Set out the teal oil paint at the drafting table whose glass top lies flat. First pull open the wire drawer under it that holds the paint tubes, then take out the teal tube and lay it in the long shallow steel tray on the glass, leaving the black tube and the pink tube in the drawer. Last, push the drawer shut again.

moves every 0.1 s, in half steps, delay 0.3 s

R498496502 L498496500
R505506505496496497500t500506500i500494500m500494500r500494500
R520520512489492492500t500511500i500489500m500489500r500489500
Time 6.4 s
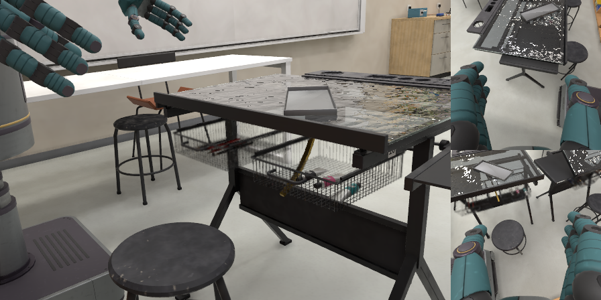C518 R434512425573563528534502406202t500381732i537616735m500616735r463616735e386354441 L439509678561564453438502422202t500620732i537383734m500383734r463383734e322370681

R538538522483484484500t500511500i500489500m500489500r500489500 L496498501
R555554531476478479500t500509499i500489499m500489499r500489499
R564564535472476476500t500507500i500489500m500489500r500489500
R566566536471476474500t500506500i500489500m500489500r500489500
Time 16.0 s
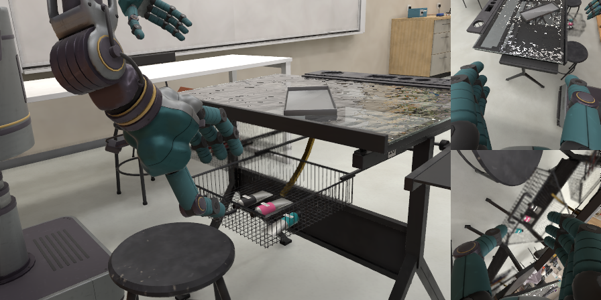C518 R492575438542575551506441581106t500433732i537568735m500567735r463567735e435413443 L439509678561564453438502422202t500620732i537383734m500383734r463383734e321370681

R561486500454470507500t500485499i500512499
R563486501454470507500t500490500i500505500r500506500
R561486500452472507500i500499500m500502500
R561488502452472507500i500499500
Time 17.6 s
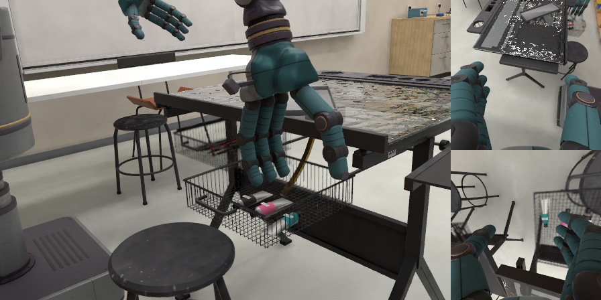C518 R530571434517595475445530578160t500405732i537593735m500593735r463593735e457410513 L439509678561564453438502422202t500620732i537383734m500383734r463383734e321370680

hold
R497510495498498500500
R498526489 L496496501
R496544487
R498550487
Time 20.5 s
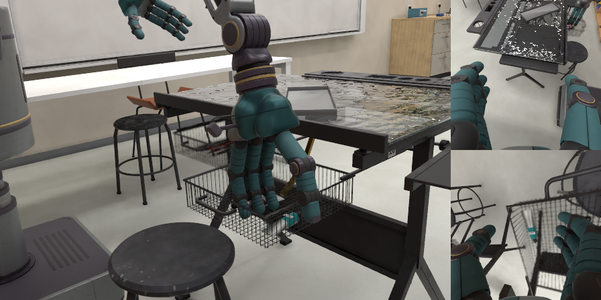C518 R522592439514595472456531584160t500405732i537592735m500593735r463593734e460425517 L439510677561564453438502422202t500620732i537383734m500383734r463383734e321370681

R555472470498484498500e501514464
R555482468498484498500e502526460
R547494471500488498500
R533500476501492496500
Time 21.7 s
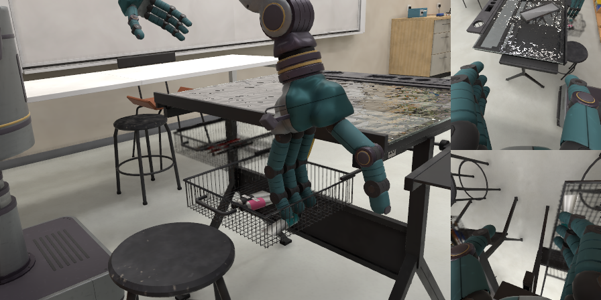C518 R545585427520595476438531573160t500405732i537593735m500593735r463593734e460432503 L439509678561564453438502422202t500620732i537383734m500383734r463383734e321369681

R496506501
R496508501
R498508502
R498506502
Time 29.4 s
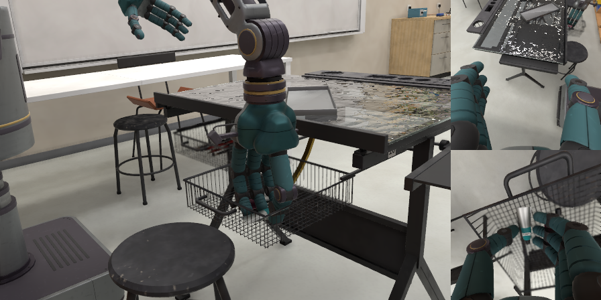C518 R516599453500600500464500593034t500468732i537530734m500530735r463530735e460432507 L439509678561564453438502422202t500620732i537383734m500383734r463383734e321370681

Rt500505500i500496500m500495500r500495500
Rt500501500i500496500m500500499r500495500
Ri500496500m500501500r500495500
Rt500504498i500499499m500497499r500499499
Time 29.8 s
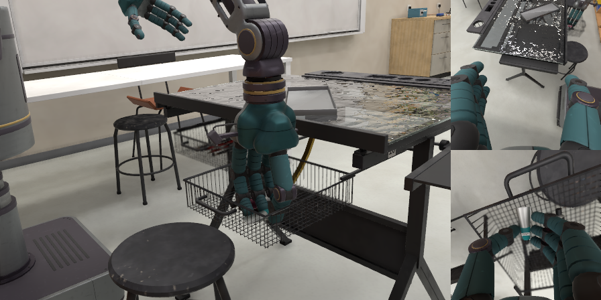C518 R516599452500600499464501593025t500471732i537525734m500524735r463523735e460432507 L439509678561564453438502422202t500620732i537383734m500383734r463383734e321370681

Rt500511496i500497498m500493498r500496498
Rt500518493i500494497m500490497r500493497
Rt500519493i500492497m500490497r500492497
Rr500492497
hold
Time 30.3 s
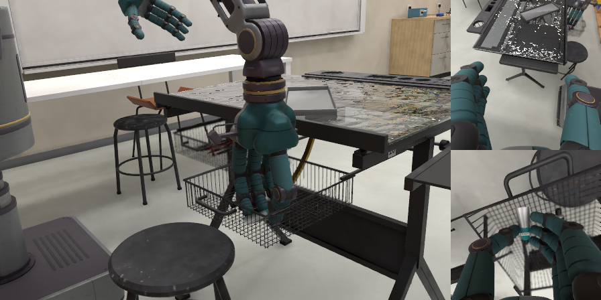C518 R516599453500600499464500593023t500471732i537523734m500523734r463521734e460432507 L439509678561564453438502422202t500620732i537383734m500383734r463383734e321370681

Rt500517494
hold
R497494504
R497484504e499492494
R498464502t500515495i500493498m500491497r500493497e498476498
R500442500500498498500t500512496i500494498m500492497r500494498
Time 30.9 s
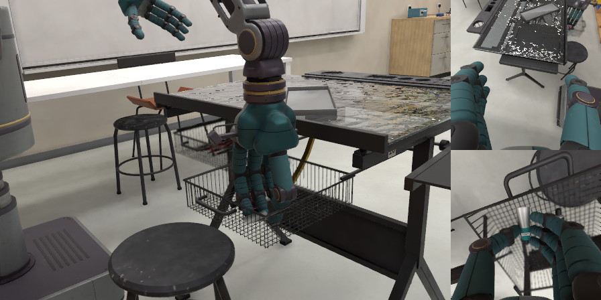C518 R516599453500600500464500593022t500473731i537522734m500522734r463520734e460432507 L439509678561564453438502422202t500620732i537383734m500383734r463383734e321370681

R500420510501492496500t500514495i500493498m500491497
R505402517498484491500t500516495i500492498m500490497r500492498
R505388524498480489500t500517494i500492497r500492497
R505386526498480489500
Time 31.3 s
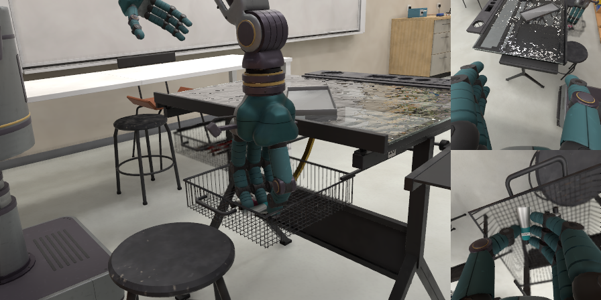C518 R516594453500600500463500593022t500473731i537523734m500523734r463520734e460426507 L439509677561564453438502422202t500620732i537383734m500383734r463383734e321370681

R505388524498480489500
R507390526498480489500
R510390531500478490500e461408502
R514392540500478490500e458414504
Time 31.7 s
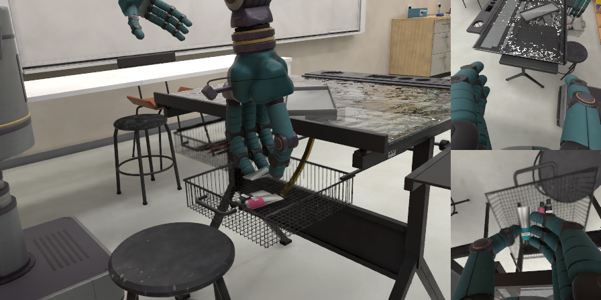C518 R518573457509600499452505588021t500473731i537522734m500523735r463520734e455403510 L439509678561564453438502422202t500620732i537383734m500383734r463383734e321370681

R519402549498480489500e461426512
R523414566498480489500
R531428578498480489500
R536442587498478489500
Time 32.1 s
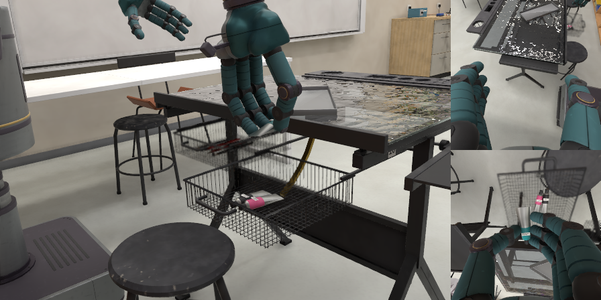C518 R521551463519598499440512579021t500473731i537522734m500523735r463520734e446381509 L439509678561564453438502422202t500620732i537383734m500383734r463383734e321370681

R538462595500478490500
R539476600498480487500
R541488600499480485500
R541496602499478485500
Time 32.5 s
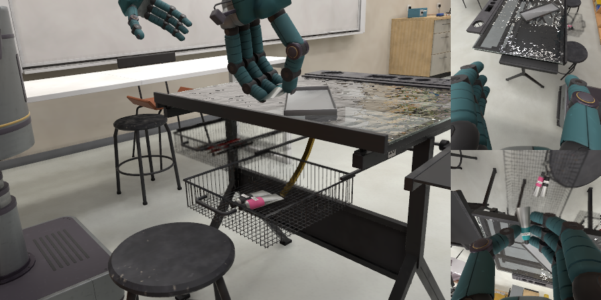C518 R527536479527596501430519569021t500473731i537522734m500523735r463520734e438368513 L439510678561564453438502422202t500620732i537383734m500383734r463383734e321370681

R539502598499480485500
R539504602499480485500
R539506600499478485500
R539508600501478486500
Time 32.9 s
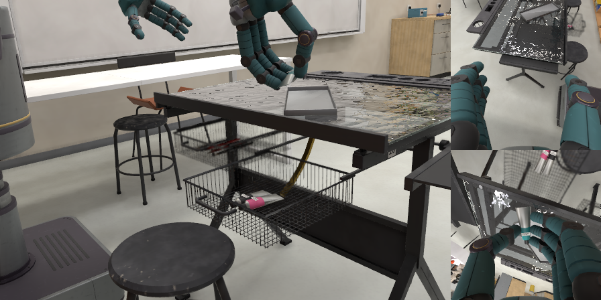C518 R536534500535593504422527557021t500473731i537522734m500523735r463520734e436366518 L439509677561564453438502422202t500620732i537383734m500383734r463383734e321369681

R540512596500482490500e524534503
R540520594500486500500t500516494m500489496e527550557
R537526587500490510500
R529528569498496518500
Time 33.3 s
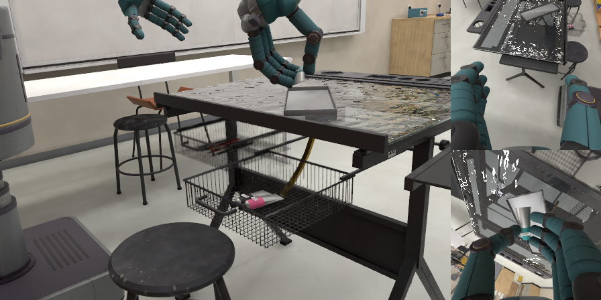C518 R545536521542590509417535544021t500473731i537523734m500523735r463520734e438369519 L439509678561564453438502422202t500620732i537383734m500383734r463383734e321369681

R521520547496500518500
R514514531498500512500
R509508518497500504500
R503502507 L496496499
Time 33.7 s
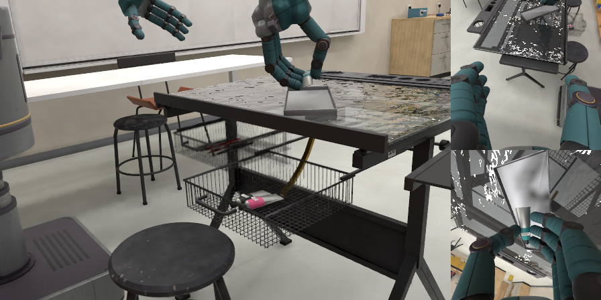C518 R553542539535593511412528538021t500473731i537522734m500523735r463520734e443381537 L439510678561564453438502422202t500620732i537383734m500383734r463383734e321369680

Rt500514495m500490496r500493497
R496496501500500498500t500512496i500494498m500491497r500494498
R496496501t500511497m500492497
Ri500495498 L498496500
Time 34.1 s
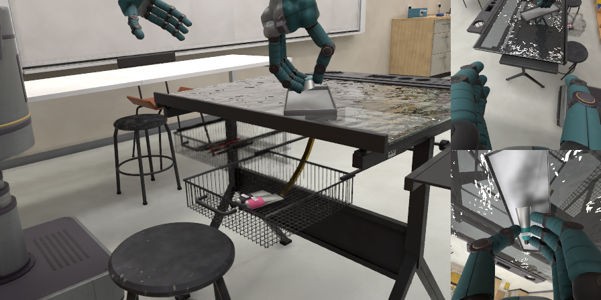C518 R555545544528595509410523537021t500473731i537522734m500523735r463520734e445389546 L438509678561564453438502422202t500620732i537383734m500383734r463383734e321369680

R500496500498500502500
R500498500494502507500
R502500502489504512500t500512496m500491497
R504502501483506515500
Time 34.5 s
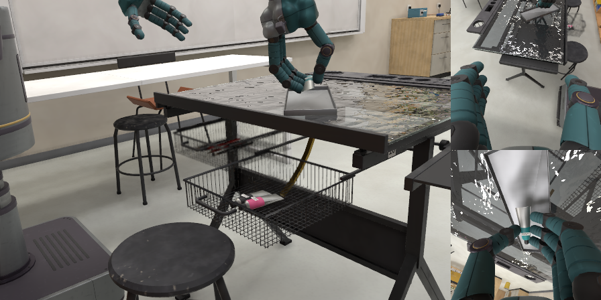C518 R555545544529595509410524537022t500473732i537522734m500523734r463520734e444389546 L439510678561564453438502422202t500620732i537383734m500383734r463383734e321369681

R504506503481504514500t500514495i500494498r500493498
R503510505484504511500t500516494i500493498m500490496r500492497
R502516498489502506500t500517494i500492498m500489496
R500518498 L496496497
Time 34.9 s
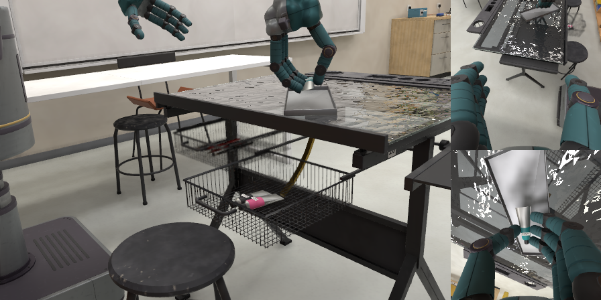C518 R555546543522598502409519538022t500473732i537522734m500522734r463520734e445396554 L439509678561564453438502422202t500620732i537383734m500383734r463383734e321369680

R498514498t500515495i500493498
Rt500512496i500494498m500491497r500494498
hold
Rr500495498 L498498502
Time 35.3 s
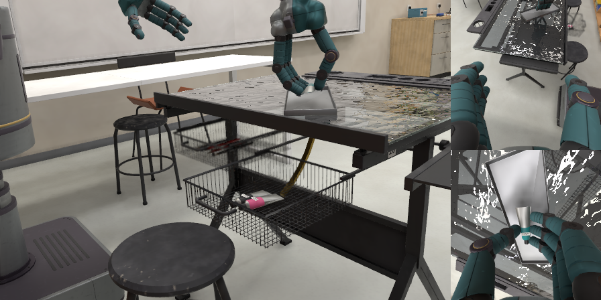C518 R556550543515599494409516538021t500473732i537522734m500522734r463520734e446406560 L439509678561564453438502422202t500620732i537383734m500383734r463383734e321369680

R498494500t500512496
hold
R498496502
R498500500
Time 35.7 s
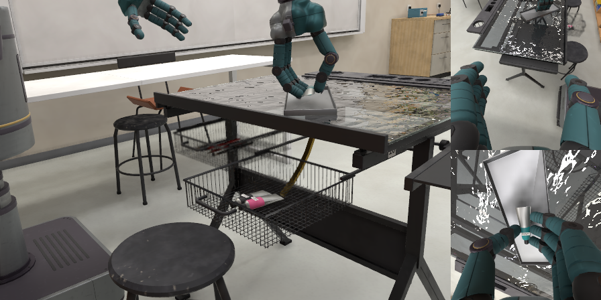C518 R556551544516599494409517538022t500473732i537522734m500522734r463520734e446406560 L438509678561564453438502422202t500620732i537383734m500383734r463383734e321369681

R498504500
R498508500
R498508500 L498496500
R498506500
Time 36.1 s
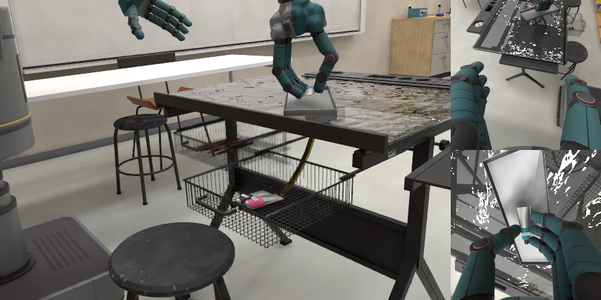C518 R556551544516599494409517538022t500473732i537522734m500522734r463520734e446407560 L438510678561564453438502422202t500620732i537383734m500383734r463383734e321369681

R498504500t500513496m500490497r500493498
R496506499t500515494i500493497m500489496
R498496500t500517494i500492497r500492497
R498494500
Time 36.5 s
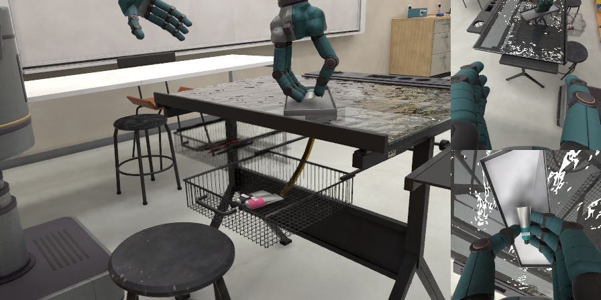C518 R556554544516599494409517538022t500473732i537522734m500522734r463520734e447409560 L439510678561564453438502422202t500620732i537383734m500383734r463383734e321369681

hold
hold
hold
hold
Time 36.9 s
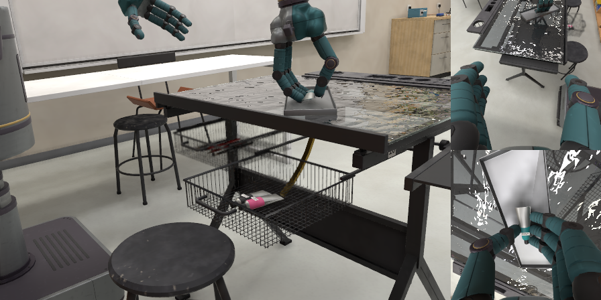C518 R556554544516599494409517538021t500473732i537522734m500522734r463520734e447409560 L439510678561564453438502422202t500620732i537383734m500383734r463383734e321369681

Rt500514495i500494498m500491497r500494498
R496494499t500505498i500498499m500497499r500498499
R496492499t500499500i500501500m500501500r500501500
R498486500t500499500i500501500m500501500r500501500
R498478500t500498500i500502500m500502500r500502500
R496470497500502502500t500497500i500503500m500503500r500503500
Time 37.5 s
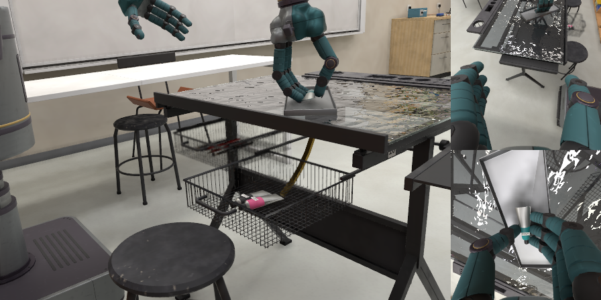C518 R556554544516599494409517538022t500472732i537522734m500523734r463520734e447409560 L439509678561564453438502422202t500620732i537383734m500383734r463383734e321369681

R489458485504512503500t500492500i500509500m500509500r500511500
R478450469510522502500t500491500i500511501m500511500r500513500
R459454441516530501500t500493500
R445466418520538504500
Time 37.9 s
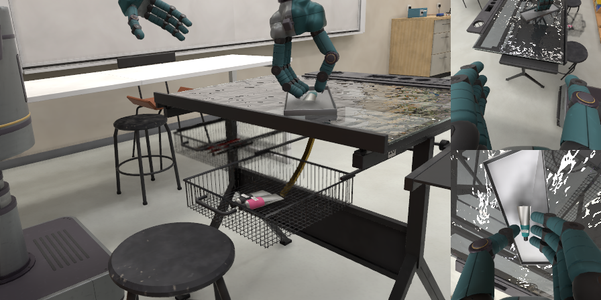C518 R556550543515599494409517539027t500470732i537525734m500525734r463523734e446407560 L439509678561564453438502422202t500620732i537383734m500383734r463383734e321369681

R438480404520540504500i500502500
R438488404522542504500
R436492403521542506500e506462420
R436490403521540506500
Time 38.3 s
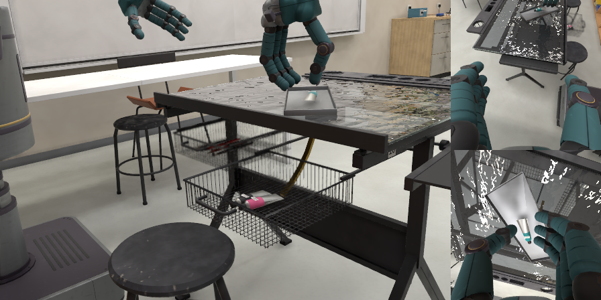C518 R547542530514599502422510561045t500462732i537534735m500535735r463535735e444394554 L438509678561564453438502422202t500620732i537383734m500383734r463383734e321369681

R436492401519540506500
R436494403519540506500
R435498405519540506500
R434504405521542506500
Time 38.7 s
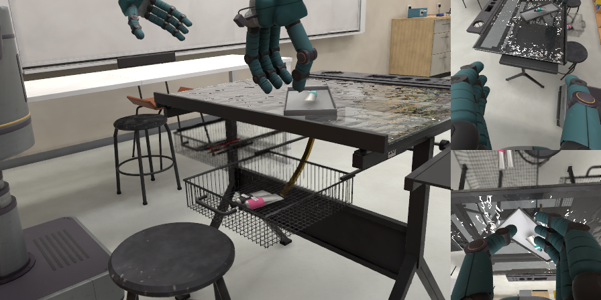C518 R535541511515598512444498583045t500462732i537535735m500535735r463535735e444383537 L439509678561564453438502422202t500620732i537383734m500383734r463383734e321370681

R431510407522542504500
R429516408520540504500
R428520412520540504500
R430526414520540504500
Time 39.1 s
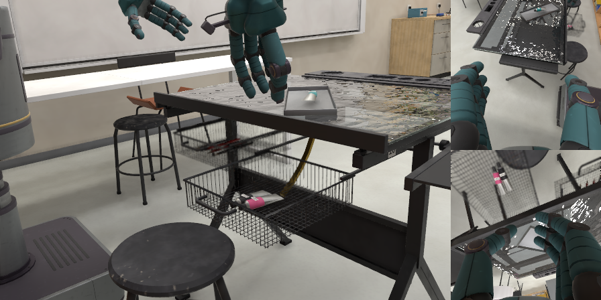C518 R522542491517596521472484595045t500462732i537535735m500535735r463535735e443377520 L439509678561564453438502422202t500620732i537383734m500383734r463383734e321370681

R429534416520540504500
R428538420520540504500
R428544422520540504500
R430548425520540502500
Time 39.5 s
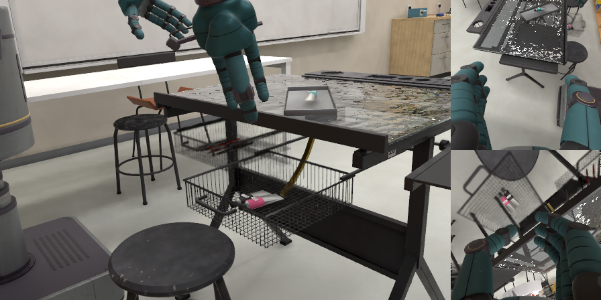C518 R508547473523593529501470595045t500462732i537535735m500535735r463535735e443377502 L439509678561564453438502422202t500620732i537383734m500383734r463383734e321370681

R429554428520540502500
R428556430520542502500
R428556432520542504500
R428560432518540504500
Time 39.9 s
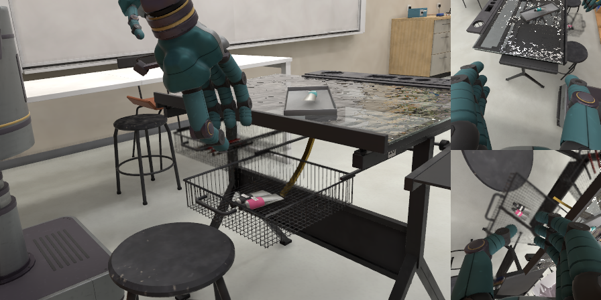C518 R494558457530589535530457585045t500462732i537535735m500535735r463535735e444384485 L439509678561564453438502422202t500620732i537383734m500383734r463383734e321370681

R433566438518540502500
R440574443518538502500
R452586456512526502500
R466592469504512501500
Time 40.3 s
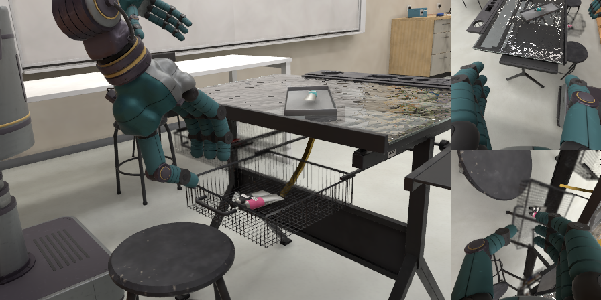C518 R480570442539584537554447565045t500462732i537535735m500535735r463535735e444397468 L439509678561564453438502422202t500620732i537383734m500383734r463383734e321370681

R479588483
R489578492
R494558499
R496540501
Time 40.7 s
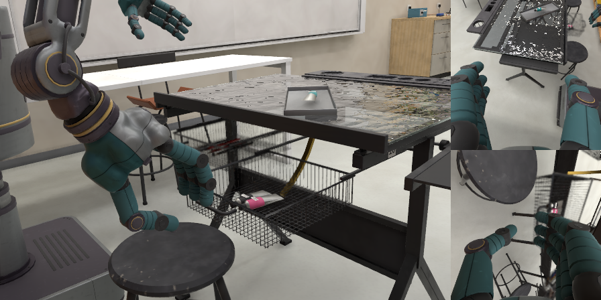C518 R471589434544582537564442551045t500462732i537535735m500535735r463535735e443417454 L439509678561564453438502422202t500620732i537383734m500383734r463383734e321370681

R498518500
hold
hold
hold
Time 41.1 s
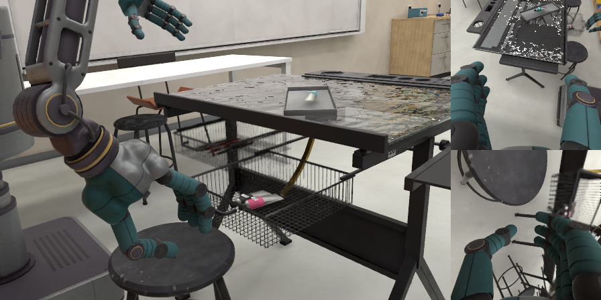C518 R470601433544582537564442551045t500462732i537535735m500535735r463535735e443430450 L439509678561564453438502422202t500620732i537383734m500383734r463383734e321370681

R509496508
R517496516
R528496524
R531496529
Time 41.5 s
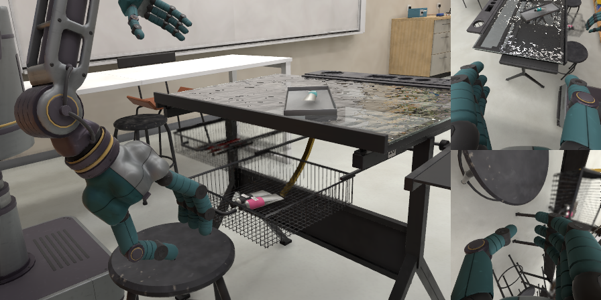C518 R470602433544582536564443552045t500462732i537535735m500535735r463535735e443430451 L439509678561564453438502422202t500620732i537383734m500383734r463383734e321370681

R542496535
R551496543e522498541
R561496551e523494546
R565496554i500502500e522496543
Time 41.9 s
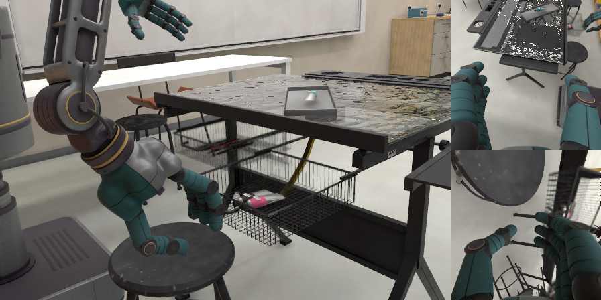C518 R476602438544582536564443552045t500462732i537534734m500535734r463535735e444429454 L439509678561564453438502422202t500620732i537383734m500383734r463383734e321370681

R569494555
R567496554
R565496554
R565496552i500502501
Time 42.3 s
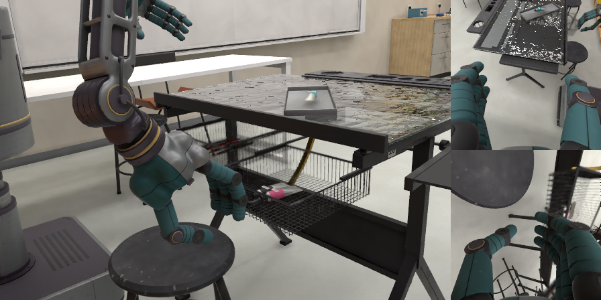C518 R489602448544582536564443552045t500462732i537534734m500535734r463535735e448428461 L439509678561564453438502422202t500620732i537383734m500383734r463383734e321370681

R561494549
R554496544
R542494535
R533496527
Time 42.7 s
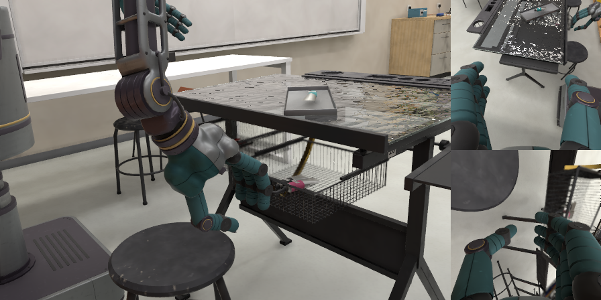C518 R503602459544582537564443552045t500462732i537535734m500535734r463535735e452427469 L439509678561564453438502422202t500620732i537383734m500383734r463383734e321370681

R524496521i500502500
R519496518
R514496513
R508496510i500503501
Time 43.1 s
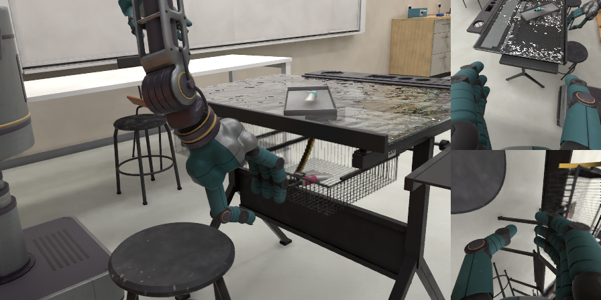C518 R511602466544582536564443552045t500462732i537535735m500535734r463535735e454427474 L439509678561564453438502422202t500620732i537383734m500383734r463383734e321370681

R505496507
R503496505
hold
R502496502
